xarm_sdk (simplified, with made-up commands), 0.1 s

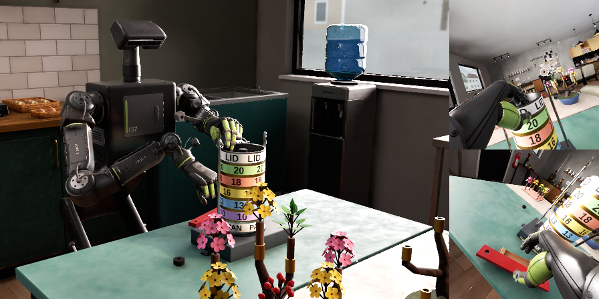R 468 16 64, 8 17 -98, 94 31 13, 46, tips 15 17 124, 23 77 125, 6 77 125, -10 40 66, -22 39 60. L 592 -34 265, 69 -36 -63, -69 -6 -72, 7, tips 15 -36 124, 24 -62 125, 7 -53 126, -10 -43 56, -22 -42 51. Base. Camera 1698 -976 587, -75 63 -22, 64 77 1
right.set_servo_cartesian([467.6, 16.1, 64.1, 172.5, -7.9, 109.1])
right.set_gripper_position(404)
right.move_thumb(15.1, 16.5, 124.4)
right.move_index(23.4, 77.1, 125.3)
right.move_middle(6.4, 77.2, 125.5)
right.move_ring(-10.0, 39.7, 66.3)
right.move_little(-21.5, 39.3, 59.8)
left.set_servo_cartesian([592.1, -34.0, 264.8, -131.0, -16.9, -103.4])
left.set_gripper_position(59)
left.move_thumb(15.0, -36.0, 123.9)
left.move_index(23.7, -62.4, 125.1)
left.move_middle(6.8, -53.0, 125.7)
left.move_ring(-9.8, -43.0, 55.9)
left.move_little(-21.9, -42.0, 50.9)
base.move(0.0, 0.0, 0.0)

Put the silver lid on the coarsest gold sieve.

right.set_servo_cartesian([467.6, 16.0, 64.0, 172.5, -7.9, 109.1])
right.set_gripper_position(405)
right.move_thumb(15.2, 16.3, 124.4)
right.move_index(23.3, 77.2, 125.3)
right.move_middle(6.3, 77.3, 125.4)
right.move_ring(-10.0, 39.8, 66.4)
right.move_little(-21.3, 39.3, 59.8)
left.set_servo_cartesian([590.8, -35.4, 262.3, -133.1, -17.6, -102.8])
left.set_gripper_position(0)
left.move_thumb(13.7, -46.5, 120.6)
left.move_index(22.8, -58.7, 123.3)
left.move_middle(5.9, -45.6, 121.7)
left.move_ring(-9.9, -43.2, 55.9)
left.move_little(-21.5, -42.0, 50.8)
base.move(0.0, -0.1, 0.0)
